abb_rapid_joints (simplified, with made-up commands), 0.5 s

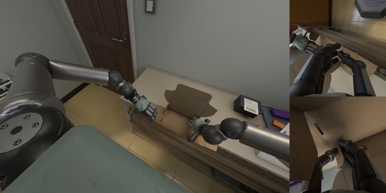R joints 79 37 -108 119 -49 -50 79, 524 -86 829, 57 16 -81, 13 95 28, 0, tips 0 -6 141, 23 9 146, 0 7 147, -23 5 146. L joints 86 72 -111 124 -34 12 52, 410 153 889, 6 -70 -71, -3 71 -70, 0, tips 0 8 144, 23 -2 146, 0 -6 147, -23 -2 146. Torso joints 724. Base. Head 30 50. Camera 118 39 1446, 56 32 -77, 50 -87 0
T_ROB_R: MoveAbsJ [79.3,36.9,-107.6,118.6,-49.4,-50.2,78.9], v10, fine, tool0;
T_ROB_R: g_MoveTo 0.0;
T_ROB_R: Set_thumb [0.0,-6.1,140.8];
T_ROB_R: Set_index [23.0,9.0,146.4];
T_ROB_R: Set_middle [0.0,6.6,147.3];
T_ROB_R: Set_ring [-23.0,4.9,146.5];
T_ROB_L: MoveAbsJ [85.9,72.2,-110.9,124.3,-34.0,12.1,51.8], v10, fine, tool0;
T_ROB_L: g_MoveTo 0.0;
T_ROB_L: Set_thumb [0.0,8.0,144.5];
T_ROB_L: Set_index [23.0,-2.0,145.5];
T_ROB_L: Set_middle [0.0,-6.4,147.5];
T_ROB_L: Set_ring [-23.0,-2.1,145.7];
Set_torso [723.6];
Set_base [0.0,0.0,0.0];
Set_head [30.1,50.0];

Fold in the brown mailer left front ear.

T_ROB_R: MoveAbsJ [78.6,36.3,-108.2,117.2,-48.6,-49.9,77.9], v20, fine, tool0;
T_ROB_R: Set_thumb [0.0,17.0,127.3];
T_ROB_R: Set_index [23.0,-8.7,138.5];
T_ROB_R: Set_middle [0.0,-12.9,137.8];
T_ROB_R: Set_ring [-23.0,-12.4,138.0];
T_ROB_L: MoveAbsJ [79.0,71.2,-113.2,117.7,-31.1,15.6,43.0], v150, fine, tool0;
T_ROB_L: g_MoveTo 0.4;
T_ROB_L: Set_thumb [0.0,5.2,143.7];
T_ROB_L: Set_index [23.0,-2.3,145.7];
T_ROB_L: Set_middle [0.0,-3.2,145.8];
T_ROB_L: Set_ring [-23.0,-2.5,145.8];
Set_base [0.2,-0.1,0.0];
